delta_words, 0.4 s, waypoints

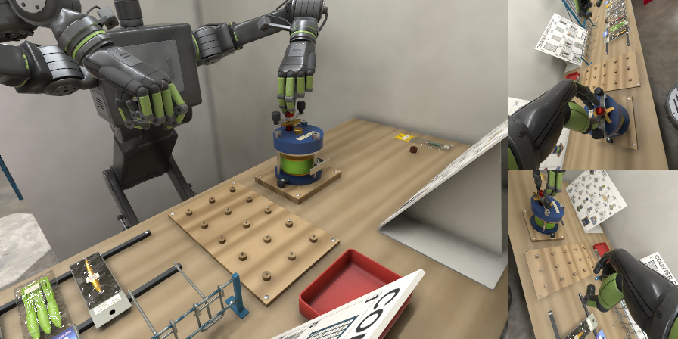R -173 175 455, 0 100 1, 99 0 -15, 13, tips 18 27 106, 18 67 108, 6 43 74, -10 40 66, -22 39 60. L 72 215 678, 1 100 1, 35 -1 94, 20, tips 16 -29 124, 24 -65 125, 6 -64 126, -10 -41 59, -22 -40 54. Base. Camera 408, -3 49 87, 100 7 0

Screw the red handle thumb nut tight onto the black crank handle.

R right 0 tipaway 0 open 1t500499500i500501500m500500500r500500500l500500499 L left 1 up 2 away 1 tipnear 1 ccw 39 close 1t499500500i500500501m500500500r500501505l501500504 B500500500
